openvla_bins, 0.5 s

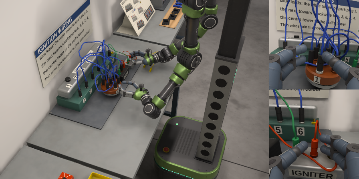R -20 -214 2218, -96 -16 25, 28 -74 61, 21, tips 0 -20 146, 12 19 146, -12 18 147. L -68 -25 1909, -87 -43 24, 47 -60 64, 28, tips 0 23 146, 12 -22 147, -12 -22 147. Base. Camera 1420, 0 -73 -68

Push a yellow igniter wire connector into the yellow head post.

145 120 113 128 128 128 42 128 129 128 128 128 128 128 127 127 128 128 128 128 128 128 55 128 128 128 128 128 128 128 128 128 128 128 128
